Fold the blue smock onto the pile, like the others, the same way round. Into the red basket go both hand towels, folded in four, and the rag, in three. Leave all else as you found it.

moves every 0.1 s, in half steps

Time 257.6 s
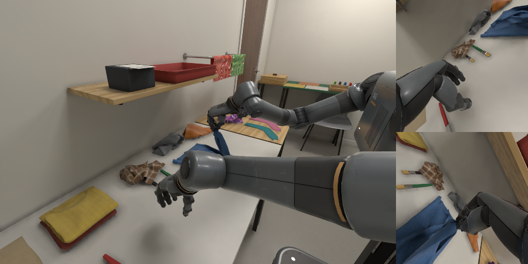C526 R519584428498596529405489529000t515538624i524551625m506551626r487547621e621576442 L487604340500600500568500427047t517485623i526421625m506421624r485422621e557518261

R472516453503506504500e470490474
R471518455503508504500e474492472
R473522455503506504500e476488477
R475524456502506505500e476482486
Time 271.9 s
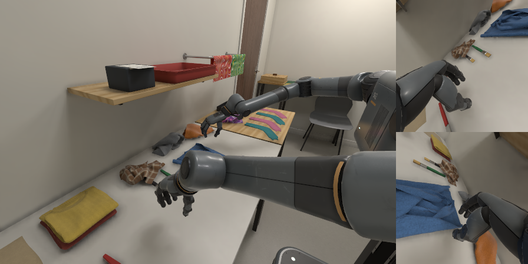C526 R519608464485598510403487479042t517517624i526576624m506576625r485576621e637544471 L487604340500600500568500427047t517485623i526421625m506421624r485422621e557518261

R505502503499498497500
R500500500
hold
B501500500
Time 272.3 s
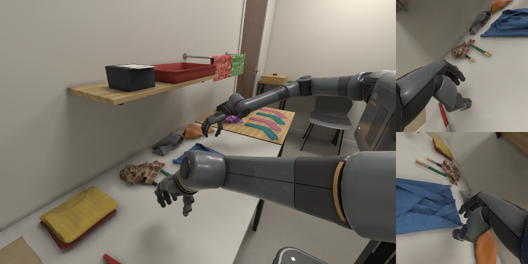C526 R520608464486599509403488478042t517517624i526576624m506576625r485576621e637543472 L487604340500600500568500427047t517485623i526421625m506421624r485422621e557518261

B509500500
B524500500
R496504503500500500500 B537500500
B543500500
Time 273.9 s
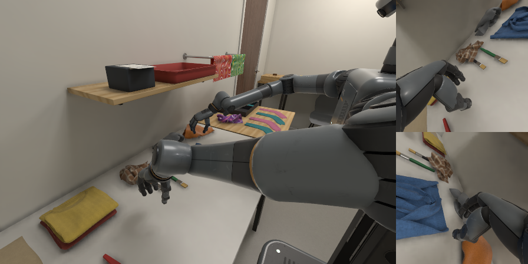C526 R503608474485598509403488478042t517517624i526576624m506576625r485576621e620544482 L471604350500600500568500427047t517485623i526421625m506421624r485422621e540518271

R498504504499496497500t500505500i500496500m500496500r500495500 L493508514500506500500t500496500i500504500m500504500r500504500
R499504502499492497500t500506500m500495500 L490514529500514500500t500495500i500505500m500505500r500505500
R500502500498488495500i500496500 L489518546500522500500m500505500
R502506501498484495500t500509498i500496499m500498499 L486522556500528500500t500496500m500501500
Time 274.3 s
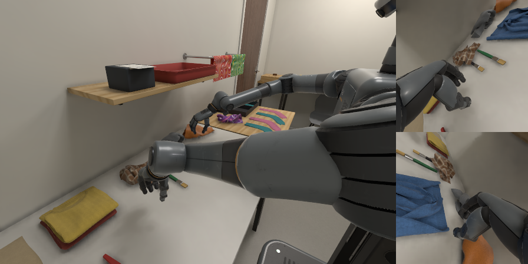C526 R503609475487599508404490473033t517522624i526572624m506572625r485571621e619542482 L469607356500600500561500421039t517481623i526426625m506426624r485426621e536521275

R501508503498482495500t500501500i500499500m500499500 L485524562500532500500t501486498i499508499m500503499r500501500
R501510503497482492500t500506499i500497500m500498500 L487522563500532500500t500499500i500501500m500501500
R501512503497482492500t500497501i500501501m500500501 L491520563500532500500t501491498i500506499m500504499
R501512503496482494500 L493518564500532500500t500506501i500497501m500500501
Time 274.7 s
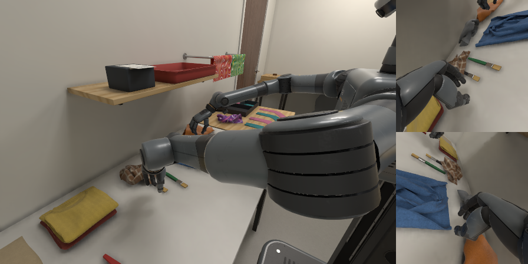C526 R503611475491599505409494460026t517527623i526569624m506570625r485571621e615543480 L466612369500600500540500409029t517474623i526430624m506428624r485427621e528527285

R501516503498482495500i500501500 L496516563500532500500
R501516503499482493500 L498514564502530501500
R502518501497482492500 L499514564502530501500i500499500m500499500
R502520501496482494500 L501514565500528500500
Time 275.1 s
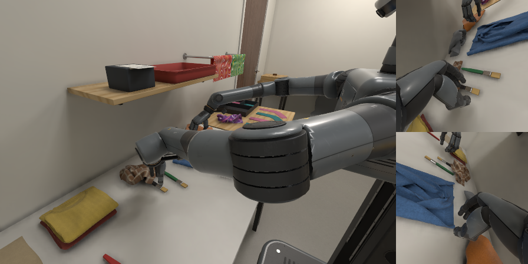C526 R503614475495600502415497448030t517524624i526570624m506571625r485571621e611546477 L465615383500600500518500402034t517478623i526427625m506428625r485427621e522535296

R500522500498482495500 L503514566500528500500
R499522502499484493500 L506512565500528500500e486524564
R499522502499482493500 L509510567500528500500e490522566
R500522500500482496500 L509508567500528500500e491522572
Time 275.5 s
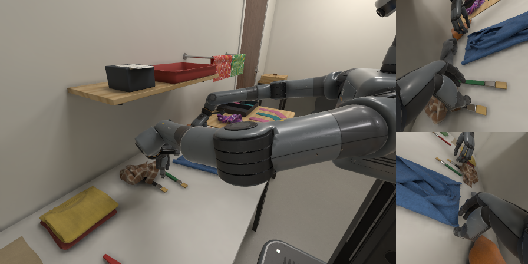C526 R503619476500600500422500437031t517524624i526570624m506571625r485571621e603549471 L466618397501600500497500400035t517479624i526428625m506427625r485427621e518541311

R500528500499482497500 L512510566500526500500
R499528502500482500500 L513506564501526503500
R500526500500484500500 L513506551501522503500
R501520498500490500500 L509502536500514500500
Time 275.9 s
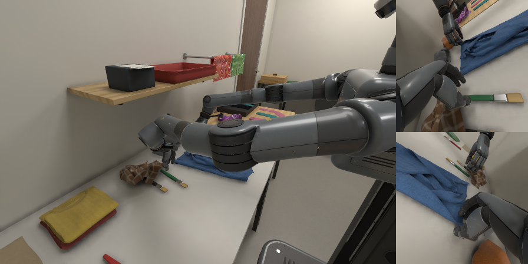C526 R503625476500600500431500428031t517524624i526570624m506571625r485571621e595552462 L469620411500600500478500402035t517479624i526428625m506427625r485427621e518546325

R502512496500494500500e477498471 L505498518500506500500
Re489496486 L502500505500502500500
hold
hold
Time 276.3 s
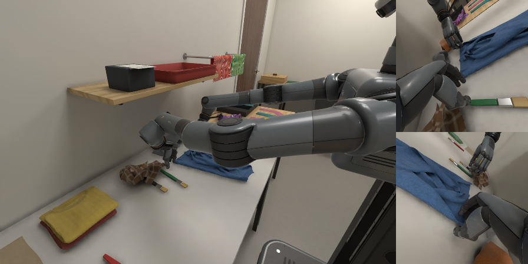C526 R503627475500600500433500426031t517524624i526570624m506571625r485571621e592552458 L470620413500600500475500403035t517479624i526428625m506427625r485427621e518546329

hold
hold
R499498502
hold
hold
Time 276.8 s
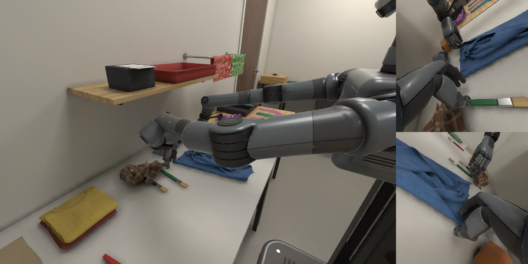C526 R503627476500600500433500426031t517524624i526570624m506571625r485571621e591551457 L470620413500600500476500403035t517479624i526428625m506427625r485427621e518546329

hold
R502502501 L500498500
R500506500
R500508500
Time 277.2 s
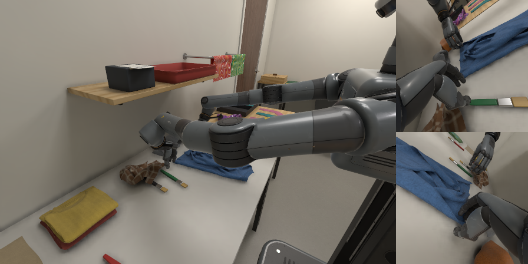C526 R503627476500600500433500426031t517524624i526570624m506571625r485571621e591551456 L470620413500600500476500403035t517479624i526428625m506427625r485427621e518546329

hold
hold
hold
Rt500504500i500498500m500496500r500497500
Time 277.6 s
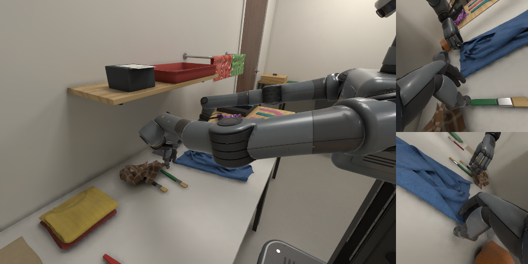C526 R503628476500600500433500426030t517524624i526570624m506571625r485571621e590551455 L469620413500600500476500403035t517479624i526428625m506427625r485427621e518546329

Rt500506500i500496500m500494500r500495500
Ri500496500r500495500
Rt500505499i500496500m500494499r500495500
Rt500505500i500496500m500494500r500495500
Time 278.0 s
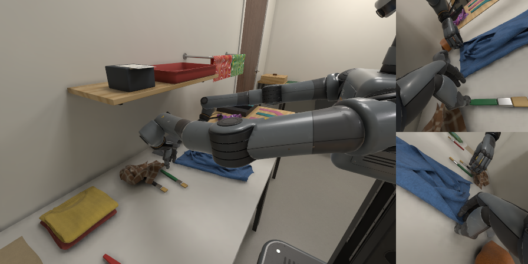C526 R503628476500600500433500426018t517530623i525566625m506563625r486565621e590551455 L469620413500600500476500403035t517479624i526428625m506427625r485427621e518546329

Ri500496500m500494500r500495500
Rt500503500i500496500m500495500r500495500
Rt500504500i500496500m500494500r500495500
Rt500505500i500495500m500494500r500494500
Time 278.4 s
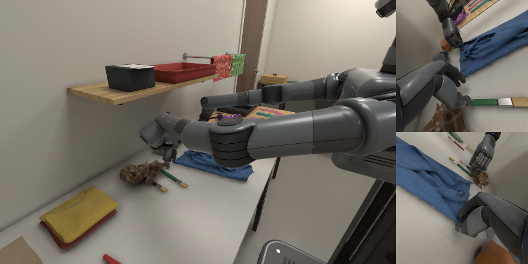C526 R503628476500600500433500426007t517535624i525561625m506556625r486559621e590551455 L469620413500600500476500403035t517479624i526428625m506427625r485427621e518546329

Ri500495500m500494500r500494500
Rt500505500i500495500m500494500r501494500
R500502500t500505500i500495500m500494500r501494500
R501504498t499505500i500495500r501494500
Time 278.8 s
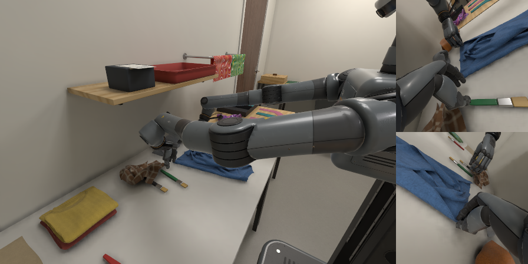C526 R503628476500600500433500426000t517540624i524555625m506549625r487551621e589551454 L469620413500600500476500403035t517479624i526428625m506427625r485427621e518546329

R501504498t500505500i499494500
R502504501t500507499i499494499m500498499
Rt500505499i500496499
Rt502520492i499488495m500494496
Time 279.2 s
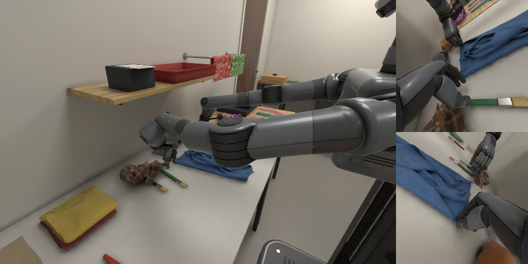C526 R504629476500600500433500426000t516541625i524553626m506548625r487548621e589552454 L469620413500600500476500403035t517479624i526428625m506427625r485427621e518546329

Rt505534483i498480491m500490494
Rt508542474i498474486m500487492
Rt507539476i498476487
hold
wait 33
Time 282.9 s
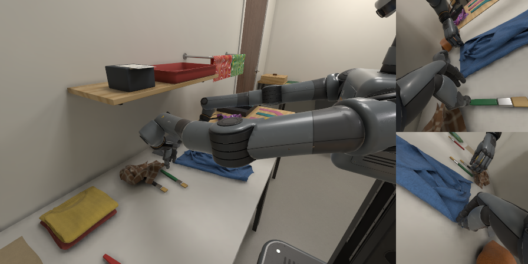C526 R504629476500600500433500426000t515547622i524551625m506549625r487548621e589552454 L469620413500600500476500403035t517479624i526428625m506427625r485427621e518546329

R493492501505500503500e534512539
R494488495511500505500e562520569
R500486491513500506500e560516563
R499482488514500507500e547506545
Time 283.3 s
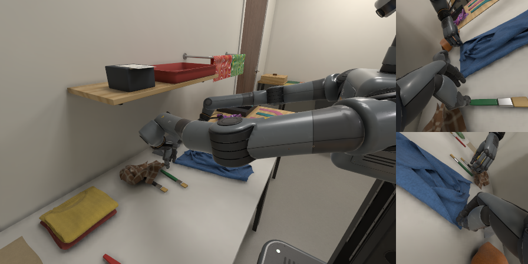C526 R503626475497600508433504426000t515547622i524551625m506549625r487548621e598555464 L470620413500600500476500403035t517479624i526428625m506427625r485427621e518546329

R495478487516500508500
R496484489513500506500
Rt501495501i500500499m500503500r500504500
hold
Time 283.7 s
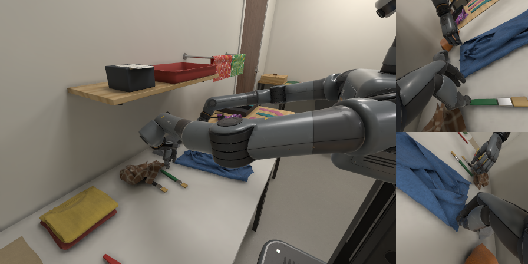C526 R502624474494599515432507427000t516545623i524553625m506550625r487550621e604554469 L469620413500600500476500403035t517479624i526428625m506427625r485427621e518546329

R500500500499500502500t501496501i500499499
Rt503520492i499486495m500495497
Rt504523489i499484493m500493496
Rt502511495i499491496m500497498
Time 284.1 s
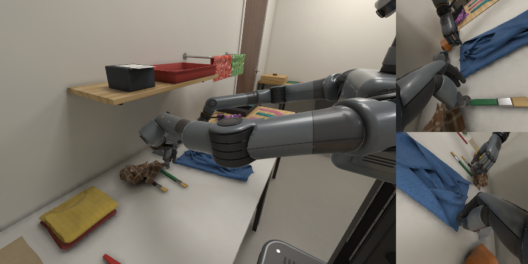C526 R502624474493599515432506427000t516547622i524553625m506551624r487552621e604554470 L469620413500600500476500403035t517479624i526428625m506427625r485427621e518546329

Rt501501499i500496499m500500499
Rt500499499i500497499m500501500
R501500498t500499499i500498499
hold
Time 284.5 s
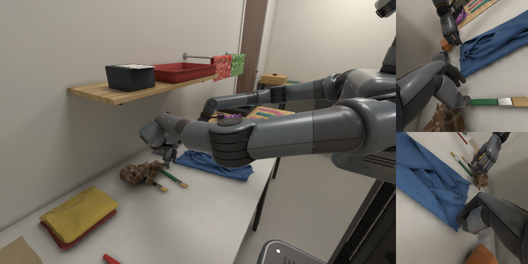C526 R502624473493599515432506426000t516543622i524553625m506551624r487552621e605554470 L469620413500600500476500403035t517479624i526428625m506427625r485427621e518546329

hold
Ri500498500
hold
Rt500499500i500499500m500502501r500501500
R502500501498504499500t500491501i501507501m500509502r499508500
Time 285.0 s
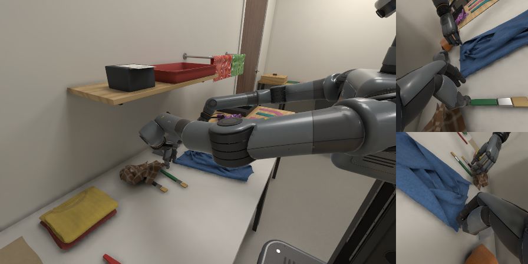C526 R502624473493599515432506427000t516542622i524553625m506552625r487552621e605554470 L469620413500600500476500403035t517479624i526428625m506427625r485427621e518546329

R503500504496508500500t500481502i502517502m500515502r498517501
R504500504495512502500t500478501i502517500m500517500r498520500
R504500504495514502500i501515499m500515499r499513499
R504500504493514501500r499506499
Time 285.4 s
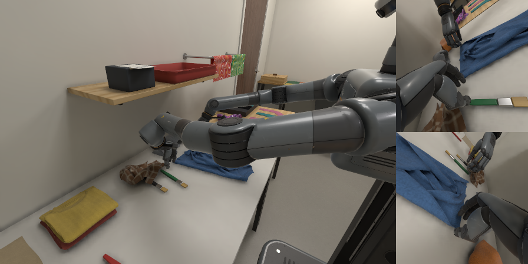C526 R503624474493599511426503433034t516521623i526572625m506571625r485572621e607555471 L469620413500600500476500403035t517479624i526428625m506427625r485427621e518546329

R503502504492514503500t500498500i500504500
R503504504492514503500m500501500
R503504504493514501500t501501500i500499499
R501504503495514502500i500499499
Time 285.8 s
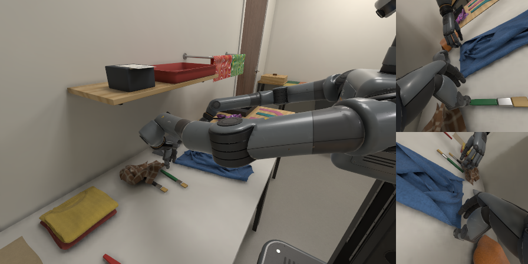C526 R503625475493600506419498441037t516520623i526573625m506574625r485573621e609556472 L469620413500600500476500403035t517479624i526428625m506427625r485427621e518546329

R500510500495512502500i500499499
R501518498m500499500
R500520500
R500516500
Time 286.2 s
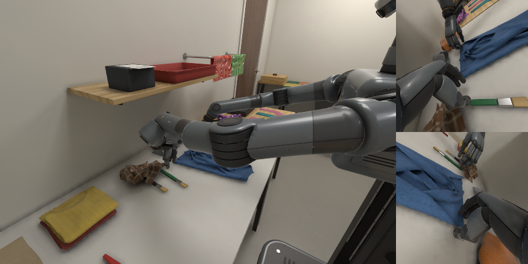C526 R503628475493600504417497444036t517520623i526573624m506573625r485573621e610558472 L469620413500600500476500403035t517479624i526428625m506427625r485427621e518546329

R500510500
hold
hold
hold
R500502500
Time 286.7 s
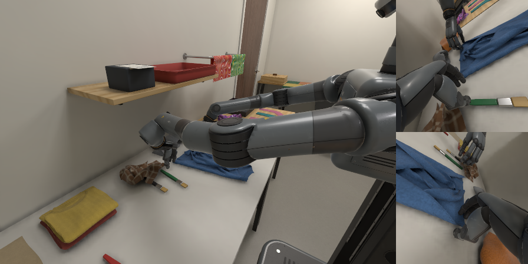C526 R503629475493600505417497444036t517520623i526573624m506573625r485573621e610559471 L469620413500600500476500403035t517479624i526428625m506427625r485427621e518546329

R500504500
R500504500
R500504500
R502506501
hold
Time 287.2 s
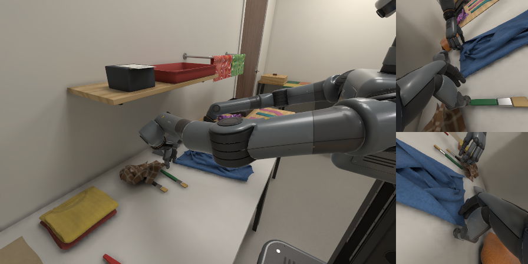C526 R503630475492600505417496444035t516520623i526572624m506573625r485573621e609559471 L470620413500600500476500403035t517479624i526428625m506427625r485427621e518546329

Rt500501501
R500506500i500500501
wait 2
Ri500501500
Rt501503500i500497500m500498500r500498500
Rt500507500i499494500m500494500r500495500
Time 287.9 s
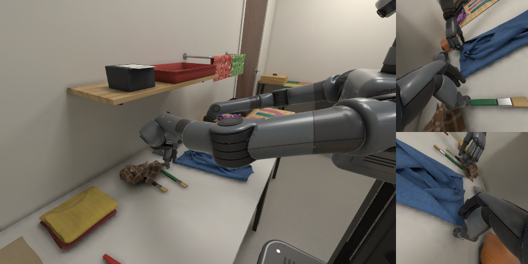C526 R503629475493600505417496444035t517521624i526572625m506572625r485572621e609559471 L470620413500600500476500403035t517479624i526428625m506427625r485427621e518546329

R502506501
Rt500507500i499493500m500494500r500495500
Rt500506500i499493500m500494500r500495500
Rt500506500i499493500m500494500r500495500
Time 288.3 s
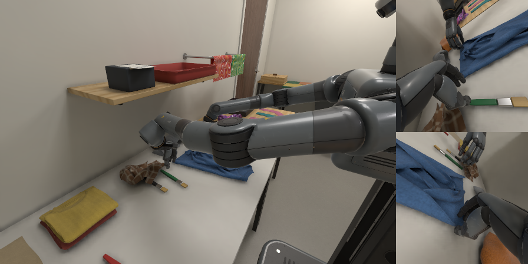C526 R503629475493600505417496444020t516528624i525564625m506565625r486566621e609559471 L470620413500600500476500403035t517479624i526428625m506427625r485427621e518546329

R502506501t500507499i499493499m500494499r500495500
Rt501507499i499492499m500494499r500495500
Rt501506500m500495500r500495500
Ri499495500m500496500r500495500
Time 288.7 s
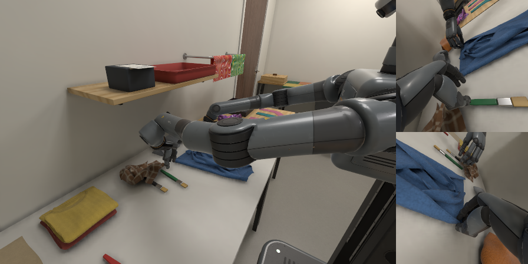C526 R503630475492600504417496444005t517535624i524556625m506557624r486560621e609559471 L469620413500600500476500403035t517479624i526428625m506427625r485427621e518546329

Rt500504500i500495500m500496500r500495500
Rt500506500i499494500m500495500r500495500
Rt500506499i499494499m500495500r500495500
Rt500507499i499494498m500495500r500495500
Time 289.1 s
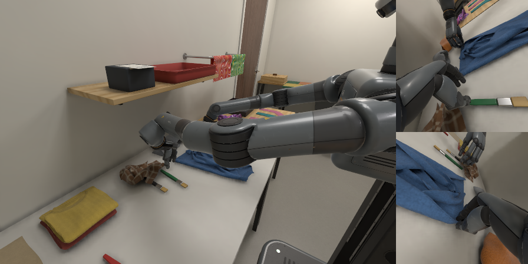C526 R503629474492600504417496444000t516538625i524553626m506553625r487554621e609559471 L470620413500600500476500403035t517479624i526428625m506427625r485427621e518546329

Rt500504499i500497499m500494500r500495500
Rt502517494i499490496m500496497r500495500
Rt505532486i498481492m500492495
Rt508545475i498473486m500488492
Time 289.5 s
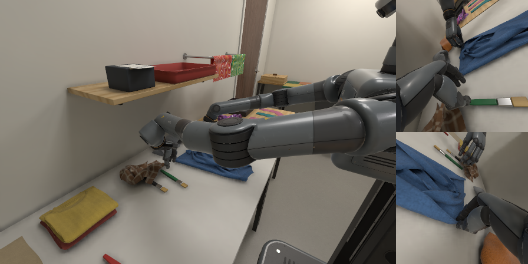C526 R503629475492600504417496444000t516539624i524552625m506552625r487548621e609559471 L470620413500600500476500403035t517479624i526428625m506427625r485427621e518546329

Rt508543475i498473486
R502506501
hold
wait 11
R500500500503500499500
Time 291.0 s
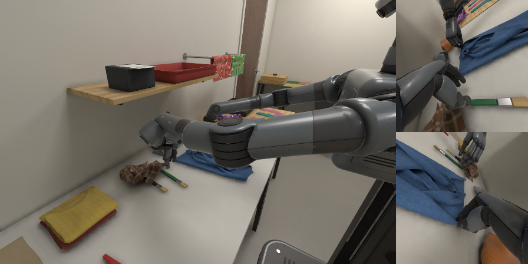C526 R503630475493600505417496444000t515542624i524550625m506553625r487547621e609559471 L470620413500600500476500403035t517479624i526428625m506427625r485427621e518546329

R499492497505500498500
R497482492510500498500
R495472488513500497500
R491472482518500495500
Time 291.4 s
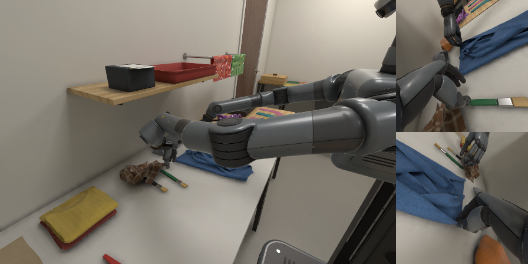C526 R502625473495599513417503444000t515542624i524550625m506553625r487547621e610557473 L469620413500600500476500403035t517479624i526428625m506427625r485427621e518546329

R487478476522500495500
R485484472525500494500
R484490470525500494500
R483498467525500494500
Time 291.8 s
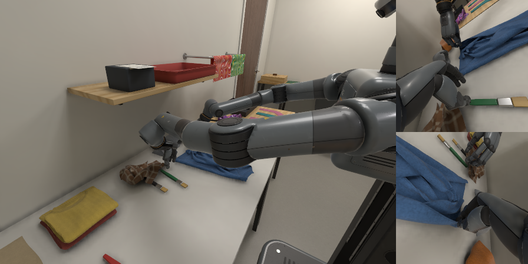C526 R499623468499595530417516446000t515543623i524550625m506553625r487547621e607553472 L469620413500600500476500403035t517479624i526428625m506427625r485427621e518546329

R484508470525500494500
R487510476521500497500
R492508485514500498500
R497504492507500499500
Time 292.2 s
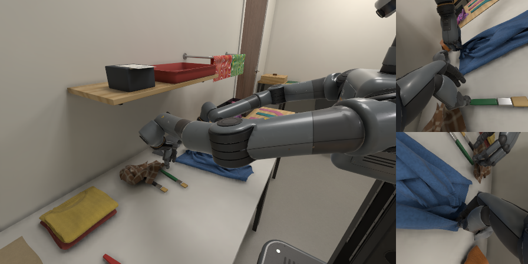C526 R497624463501590543418525449000t515543623i524550625m506553625r487547621e602554468 L469620413500600500476500403035t517479624i526428625m506427625r485427621e518546329

R499502497
hold
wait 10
Rt508538477i498476487m500486492r500501500
R499500497t505524487i499487493m500494495r499507501
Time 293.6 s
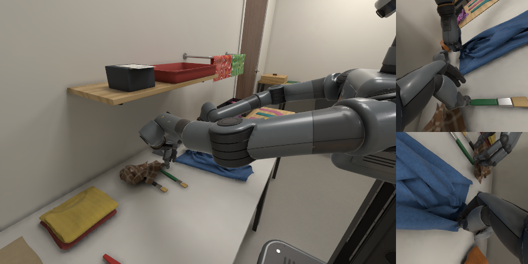C526 R497624463501590543418526449000t515543623i524550625m506553625r487547621e601554467 L469620413500600500476500403035t517479624i526428625m506427625r485427621e518546329

R497498496t502497498i501506499m500508498r498518502
R498498495t502481501i502517501m500516500r498521501
R498498495t503478501i502517499m500516500r499513499
R496498494t502481502i502517500r499508498
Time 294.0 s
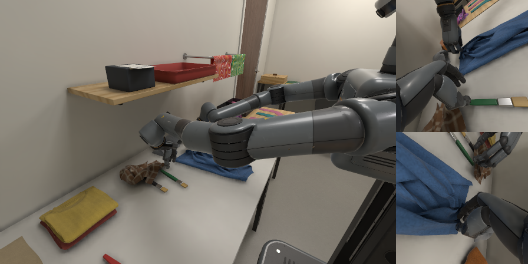C526 R497624462501590543418526449019t517530623i525564625m506567625r486567622e601554467 L469620413500600500476500403035t517479624i526428625m506427625r485427621e518546329

R497498496t500492500i501508500m500504500
R499500497t499499500i500503500
R499500497i500499500m500499500
hold
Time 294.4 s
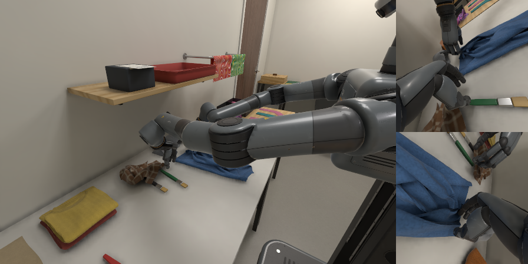C526 R496624462501590543418526449032t517522623i526571624m506571625r485571621e600554466 L469620413500600500476500403035t517479624i526428625m506427625r485427621e518546329

hold
hold
hold
R501480498t500496500i500504500m500504500r500504500e501484507 L509492495500494500500t500503500i500498500m500498500r500498500
R502460496 L519484489500488500500
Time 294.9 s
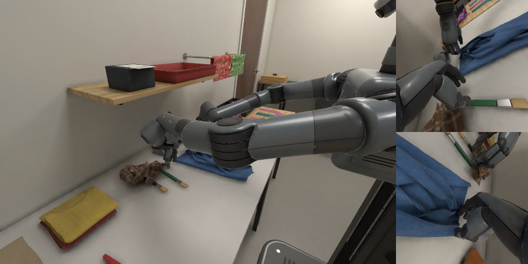C526 R496621462501590543418526449035t516521624i526572624m506572625r485573621e600553467 L471619412500600500478500402037t517480624i526427625m506426625r485426621e518546327

R507446495495504502500 L530474484500482500500
R513446491489508504500 L540468482500478500500
R521456493485514504500r500501500 L546470480500474500500
R530472493479518503500 L549476482500474500500
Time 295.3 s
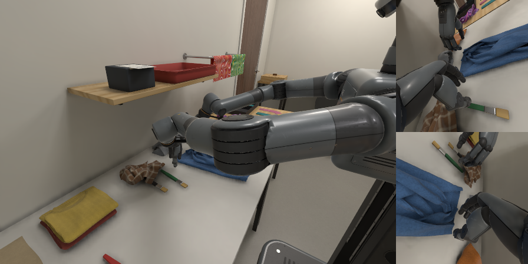C526 R499611459502594535414519453039t516519623i526574624m506574625r485575621e604549472 L479613408500600500496500400039t517481624i526426625m506425625r485425621e518539313

R538480492476520504500 L552482481500474500500
R541482489477522506500 L556488481501474498500
R546486487477522506500 L563494480502474496500e512472453
R551488487476520504500 L569496483504476496500e513482455
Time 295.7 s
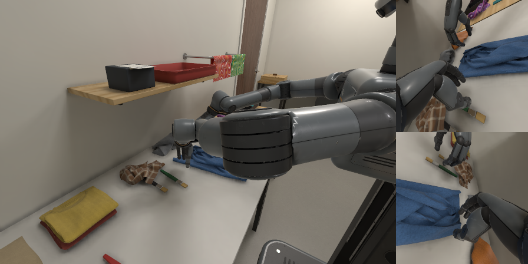C526 R509608456502598517407508465039t516519623i526574624m506574625r485575621e615550478 L492610404501600501514501401039t517481624i526426625m506425625r485425621e520531301

R552490485476520504500 L572498484504476496500
R555494483476520504500e562502524 L574500485502474496500
R560496478479522505500 L572498489502474496500
R567498473484524505500 L573496492504476496500
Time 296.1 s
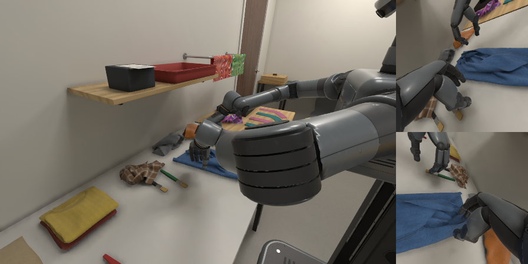C526 R521607452500600501402500480039t516519623i526574624m506574625r485575621e629551483 L508610401503600503532502405039t517481624i526426625m506425625r485425621e523533293

R574502467489526504500 L573498492504476496500
R580502464493526501500 L575500492502476496500
R582502460493524501500 L574500494502476496500
R583506458493524501500 L573498496504476497500
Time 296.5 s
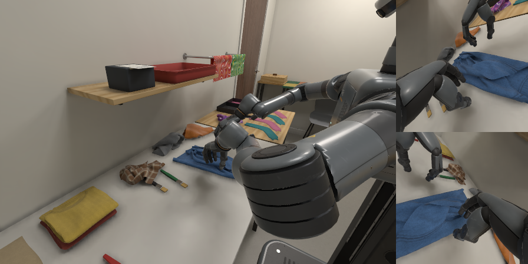C526 R538608444497600495400497498039t516519623i526574624m506574625r485575621e645554485 L524610400505600506549503413039t517481624i526426625m506425625r485425621e526539288

R580508459493524501500 L572500495504478497500
R578508458495524502500 L571502497502480496500
R577512453495522502500e554514491 L570514499501488498500e502536510
R571520450496516500500 L567526500e502540514
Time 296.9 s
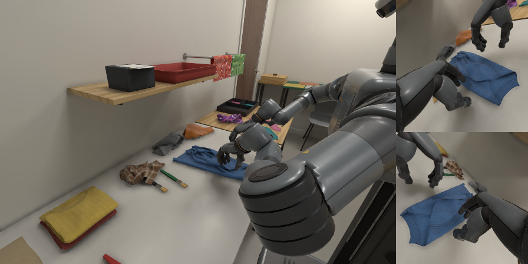C526 R555610434494600492401496516039t516519623i526574624m506574625r485575621e658558483 L539611399505599509559504419039t517481624i526426625m506425625r485425621e527547288

R559536449498508499500 L564538501e505548516
R544548446498504499500 L557544501
R530546452 L546540502
R519536467 L532528503
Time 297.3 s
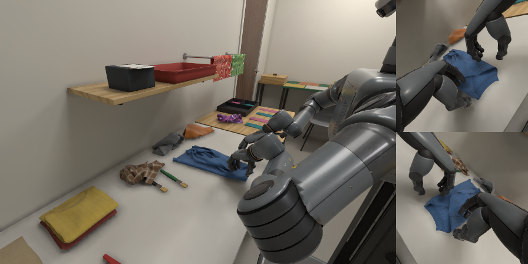C526 R564619424494599491402496519039t516519623i526574624m506574625r485575621e664566479 L550620400505599509559504419039t517481624i526426625m506425625r485425621e529558291

R511520483500498500500 L517514502
hold
hold
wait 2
R499510497 L504508504
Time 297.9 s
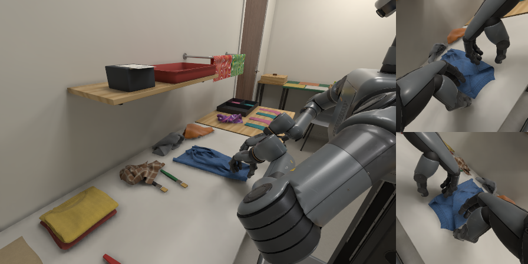C526 R565621422494599491402496518039t516519623i526574624m506574625r485575621e664568478 L552621400505599509559504419039t517481624i526426625m506425625r485425621e530560292

R498520495 L508518506
R498526495 L508524506
R499526497 L504526504
R500526500 L504526502
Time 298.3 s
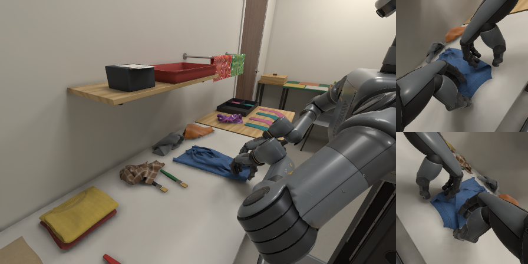C526 R565626422495599491402496518039t516519623i526574624m506574625r485575621e664571476 L553625401505599509559504419039t517481624i526426625m506425625r485425621e530563294

R500522500 L500524500
R501514498 L500514500
hold
hold
